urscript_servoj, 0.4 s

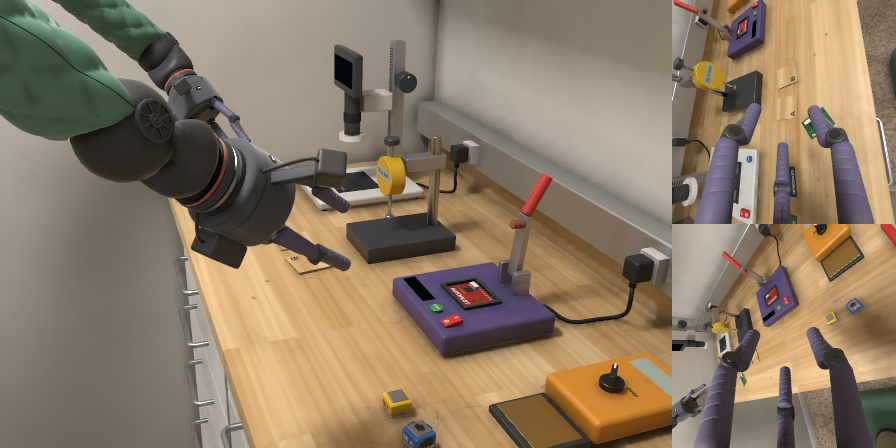R joints 1 -18 49 105 124 6 51, 552 -144 239, 74 30 -60, 11 -94 -34, 58. L joints 40 31 12 75 40 67 42, 565 410 149, 39 -70 -60, -92 -34 -20, 58. Torso joints 243. Camera 357 -754 539, 29 87 -41, 95 -32 0
servoj([0.0096, -0.3170, 0.8490, 1.8329, 2.1667, 0.1059, 0.8889]) # right
rq_move(110) # right
servoj([0.7055, 0.5386, 0.2179, 1.3072, 0.7002, 1.1776, 0.7292]) # left
rq_move(111) # left
set_torso([0.243])

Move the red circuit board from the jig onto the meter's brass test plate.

servoj([-0.1647, -0.1856, 1.3082, 1.1381, 2.2001, -0.2060, 1.1200]) # right
servoj([0.6741, 0.5839, 0.2830, 1.3088, 0.5909, 0.9310, 0.5366]) # left
